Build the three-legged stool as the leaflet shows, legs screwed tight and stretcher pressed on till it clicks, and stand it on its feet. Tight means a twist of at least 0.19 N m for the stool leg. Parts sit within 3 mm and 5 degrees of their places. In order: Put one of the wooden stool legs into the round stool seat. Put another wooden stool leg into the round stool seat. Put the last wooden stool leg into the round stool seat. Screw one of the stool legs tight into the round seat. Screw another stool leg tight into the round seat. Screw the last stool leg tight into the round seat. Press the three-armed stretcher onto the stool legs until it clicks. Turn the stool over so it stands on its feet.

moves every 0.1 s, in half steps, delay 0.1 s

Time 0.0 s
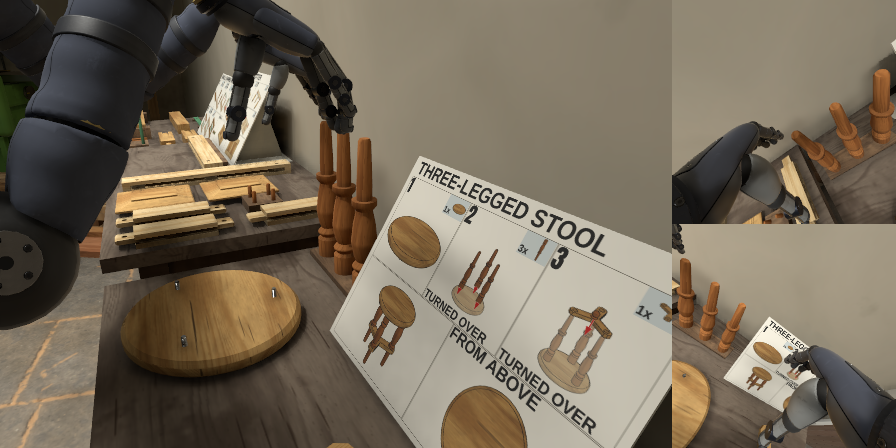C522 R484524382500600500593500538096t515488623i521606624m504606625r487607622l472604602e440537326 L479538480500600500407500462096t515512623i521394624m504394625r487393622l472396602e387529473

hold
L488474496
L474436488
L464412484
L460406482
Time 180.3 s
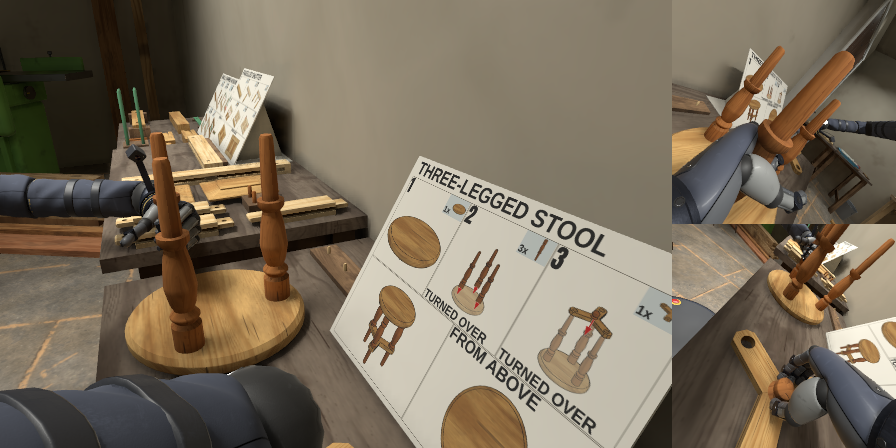C522 R478602328500600500481500598024t517528625i521567626m504567626r488578622l472580609e451511248 L428573418489512401402514513015t519496625i520465573m506466577r491474578l480471583e332565459

Rt501518498i499490498m500490498
Rt501523495m500488496
Rt501527491m500486494
Rt499523493m501484492
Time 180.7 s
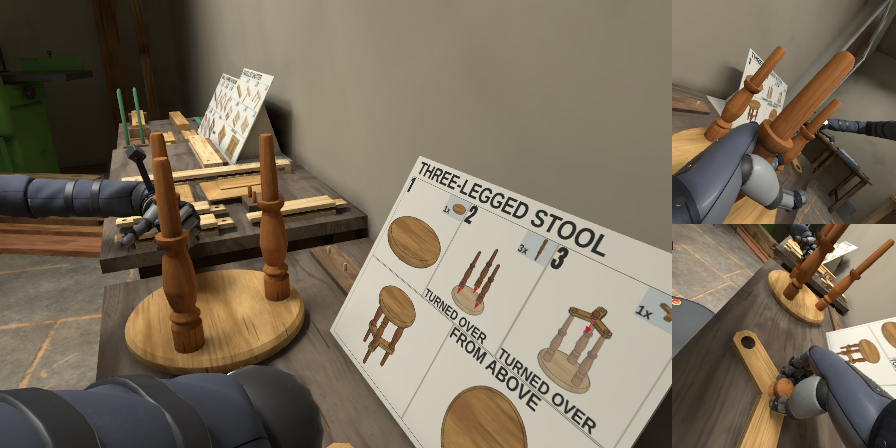C522 R478602328500600500481500598021t517529627i521566627m504565627r488578622l472580609e451511248 L428573418489512401402513513015t519495625i520465573m506466577r491474578l480471583e332565459

Rt498520493m501483491
hold
hold
hold
R500490500
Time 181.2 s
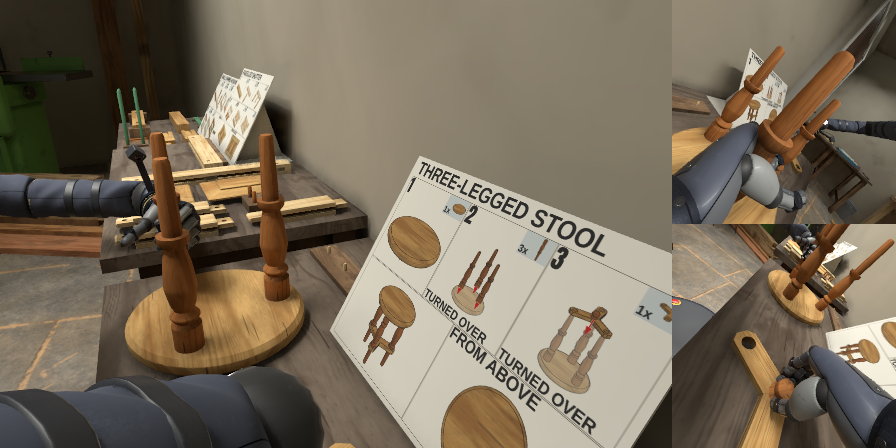C522 R478602328500600500481500598020t516529626i521564626m502564626r488578622l472580609e451511248 L428573418489512401402514513015t519495625i520465573m506466577r491474578l480471583e332565459

R500478500
R502460502
R501442506
R502436525500502500500
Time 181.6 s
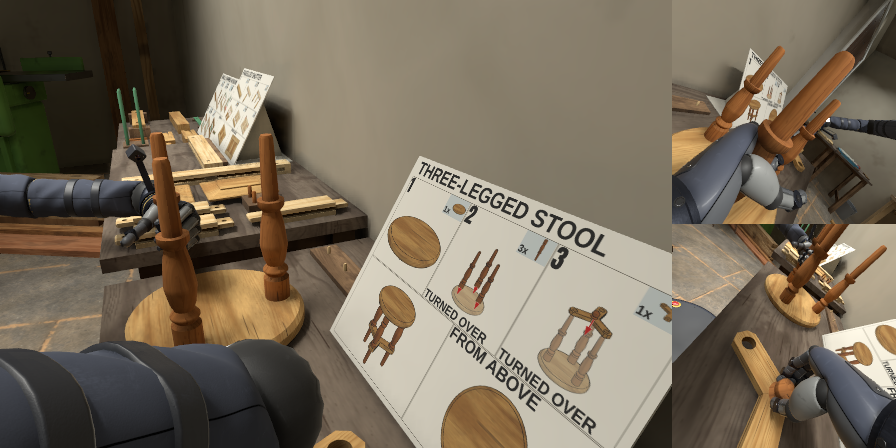C522 R478595328500600500481500598020t516529626i521564626m502564626r488578622l472580609e451507247 L428573418489512401402513513014t519495625i520465573m506466577r491474578l480471583e332565459

R505438547500506500500
R508440564500508500500
R512440571500510500500
R513442575500510500500e526548528
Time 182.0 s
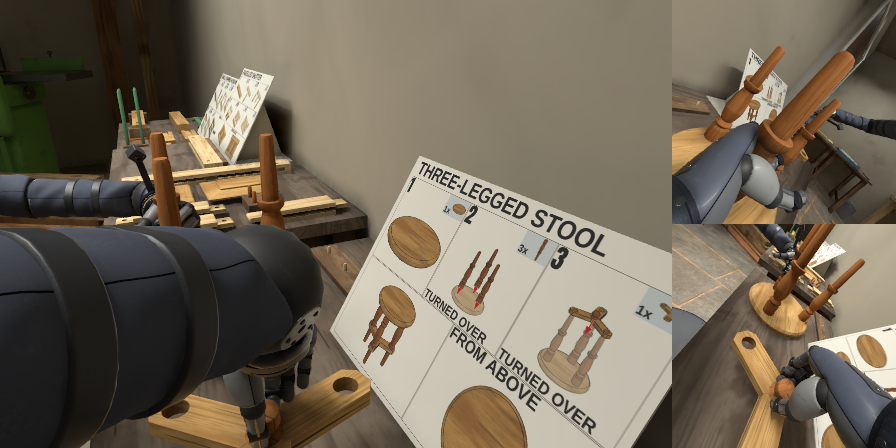C522 R479582339500600500486500599020t516529626i521564626m502564626r488578622l472580609e452507248 L428573418489512401402514513015t519495625i520465573m506466577r491474578l480471583e332565459

R517446575500510500500e533552537
R519446578502510500500e535560548
R517446577502510500500e538558556
R513446575500510500500
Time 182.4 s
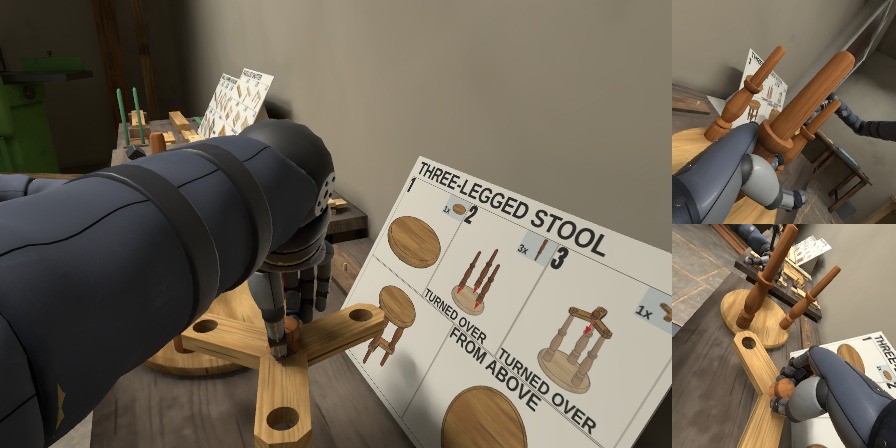C522 R483570355500600500493500600020t516529626i521564626m502564626r488578622l472580609e459519256 L428573418489512401402513513014t519495625i520465573m506466577r491474578l480471583e332565459

R511444574500510500500 L500500500
R505442574500510500500
R499438571500510500500
R494436568502510498500
